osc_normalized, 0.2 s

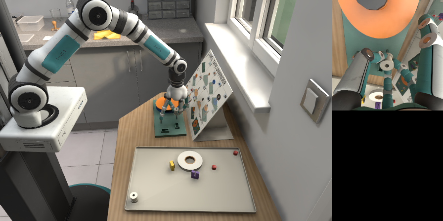R 565 294 71, 0 0 -100, 85 -53 0, 15, tips 0 -16 146, 90 -30 145, 9 12 146, -9 13 146, -89 -29 145. Base. Camera 590 -693 820, -6 79 -60, 100 6 -2

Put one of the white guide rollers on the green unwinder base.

[-0.001, 0.004, -0.029, 0.000, 0.000, 0.000, 0.99, 0.000, 0.000, 0.000, 0.000, 0.000, 0.000, 0.000, 0.000, 0.000, 0.000, 0.000, 0.000, 0.000, 0.000, 0.000, 0.000, 0.000, 0.000]
